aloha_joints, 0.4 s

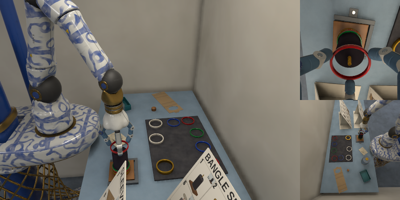R joints 21 8 -9 137 2 34 -9, 326 -149 145, 1 -1 -100, 93 -38 1, 63, tips 0 -39 146, 35 20 146, -35 20 147. Torso joints 533. Base. Camera 395 -754 673, 7 86 -50, 100 -9 -2
[0.366, 0.148, -0.153, 2.385, 0.039, 0.596, -0.163, 0.45, 0.000, -0.039, 0.146, 0.035, 0.020, 0.146, -0.035, 0.020, 0.147, 0.533, 0.000, 0.000, 0.000]

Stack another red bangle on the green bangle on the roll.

[0.368, 0.172, -0.153, 2.391, 0.043, 0.570, -0.168, 0.34, 0.000, -0.037, 0.147, 0.030, 0.018, 0.146, -0.030, 0.017, 0.146, 0.533, 0.000, 0.000, 0.000]
